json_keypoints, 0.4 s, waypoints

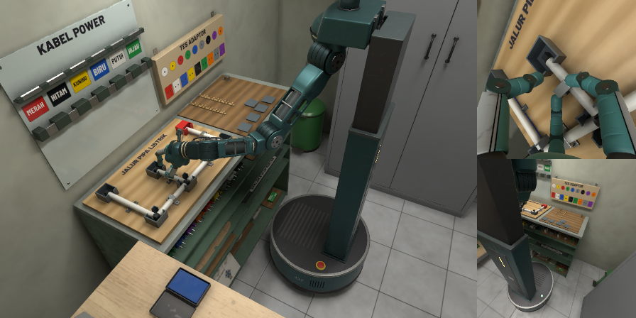R 498 474 928, 58 7 -81, -81 -12 -58, 34, tips 0 -30 152, 20 12 152, -20 11 152. Base. Camera -241 1107 1823, 40 -61 -68, -86 -50 -6
{"arm": {"points": [428.4, 465.8, 1026.0, 519.4, 477.5, 944.1, 475.8, 471.3, 912.6], "thumb": [0.0, -29.9, 152.4], "index": [20.3, 11.7, 151.8], "middle": [-19.8, 11.4, 151.7]}, "base": [0.0, 0.0, 0.000]}

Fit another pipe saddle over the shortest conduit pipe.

{"arm": {"points": [426.7, 464.9, 1018.0, 512.0, 475.5, 931.9, 479.8, 471.2, 908.8], "thumb": [0.0, -30.1, 152.4], "index": [13.6, 8.2, 149.2], "middle": [-13.0, 8.1, 149.3]}, "base": [0.3, 0.0, 0.001]}
